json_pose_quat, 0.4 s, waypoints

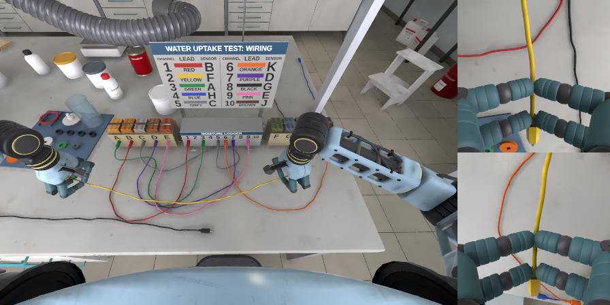R 371 -180 130, 2 -6 -100, 94 35 -1, 0, tips 19 -6 109, 19 8 109, -19 9 109, -19 -9 108. L 357 459 125, 1 6 -100, -96 27 1, 0, tips 19 7 109, 19 -7 109, -19 -9 109, -19 8 109. Base. Head 0 56. Camera 124 1 643, 55 0 -83, 0 -100 0
{"right": {"position": [0.371, -0.180, 0.130], "rotation": [0.025, 0.569, 0.822, -0.021], "gripper": 0.000, "thumb": [0.019, -0.006, 0.109], "index": [0.019, 0.008, 0.109], "middle": [-0.019, 0.009, 0.109], "ring": [-0.019, -0.009, 0.108]}, "left": {"position": [0.357, 0.459, 0.125], "rotation": [0.020, -0.602, 0.798, 0.020], "gripper": 0.000, "thumb": [0.019, 0.007, 0.109], "index": [0.019, -0.007, 0.109], "middle": [-0.019, -0.009, 0.109], "ring": [-0.019, 0.008, 0.109]}, "base": [0.000, 0.000, 0.000], "head": [0.001, 0.981]}

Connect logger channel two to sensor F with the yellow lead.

{"right": {"position": [0.408, -0.188, 0.122], "rotation": [0.040, 0.477, 0.878, -0.021], "thumb": [0.019, -0.003, 0.107], "index": [0.019, 0.003, 0.106], "middle": [-0.019, 0.006, 0.106], "ring": [-0.019, -0.006, 0.106]}, "left": {"position": [0.406, 0.412, 0.122], "rotation": [0.037, -0.499, 0.865, 0.019], "thumb": [0.019, 0.002, 0.105], "index": [0.019, 0.000, 0.104], "middle": [-0.019, -0.003, 0.104], "ring": [-0.019, 0.002, 0.104]}, "head": [0.003, 0.979]}
